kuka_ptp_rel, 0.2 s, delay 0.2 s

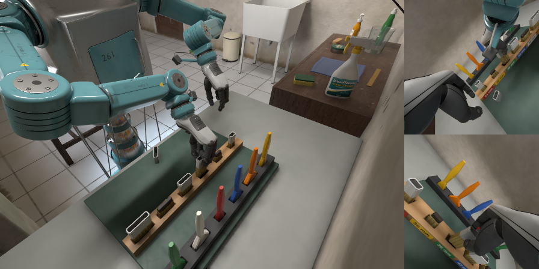R joints 85 29 -102 104 35 -89 95, 522 -151 106, 2 -19 -98, 97 -24 7, 6, tips 11 32 123, 16 61 126, 7 45 63. L joints 72 31 -77 115 40 -79 59, 474 49 158, 0 0 -100, -92 38 0, 14, tips 15 -26 124, 15 -68 125, 6 -43 74. Torso joints 328. Base. Camera 714 -502 562, -35 66 -67, 89 45 -3

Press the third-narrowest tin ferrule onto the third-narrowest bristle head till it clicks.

R: GRIP(0.0)
R: SET_thumb({thumb_x 1.9, thumb_y 19.6, thumb_z -6.9})
R: SET_index({index_x 3.9, index_y -19.4, index_z -8.1})
R: SET_middle({middle_x 0.8, middle_y 0.0, middle_z -3.9})
L: GRIP(14.3)
